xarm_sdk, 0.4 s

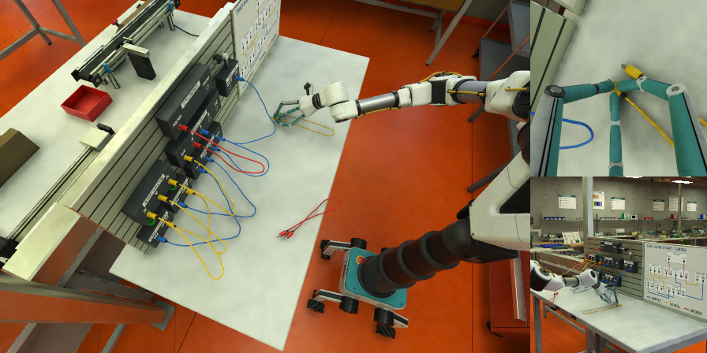R 664 -403 13, 72 1 -70, -70 -1 -72, 8, tips 0 -14 200, 9 -1 196, -9 -1 196. Base. Camera 484 374 899, 14 -47 -87, -95 -31 2
arm.set_servo_cartesian([663.9, -402.6, 13.4, -134.1, 0.0, -89.1])
arm.set_gripper_position(39)
arm.move_thumb(0.0, -13.5, 200.0)
arm.move_index(8.6, -1.3, 195.7)
arm.move_middle(-9.1, -1.2, 195.6)
base.move(0.0, 0.0, 0.0)

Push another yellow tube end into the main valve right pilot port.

arm.set_servo_cartesian([662.8, -403.1, 20.8, -134.1, 0.0, -89.1])
arm.set_gripper_position(47)
arm.move_thumb(0.0, -10.6, 199.6)
arm.move_index(-11.2, -4.9, 187.7)
arm.move_middle(10.1, -4.7, 187.6)
